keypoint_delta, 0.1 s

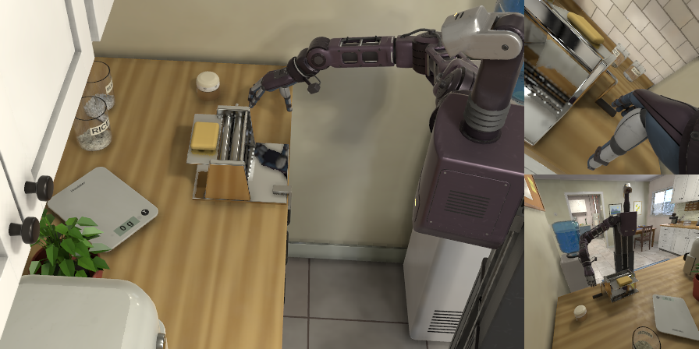R 42 1259 1409, -11 99 1, -99 -11 6, 81, tips 12 -9 104, 18 88 104, 3 88 106, -10 85 103, -24 87 86. Camera 1335, 1 73 68, 100 -2 0

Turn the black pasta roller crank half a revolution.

R515458499501499499501500498t500498500i500501500m500501500r500505499l500501500
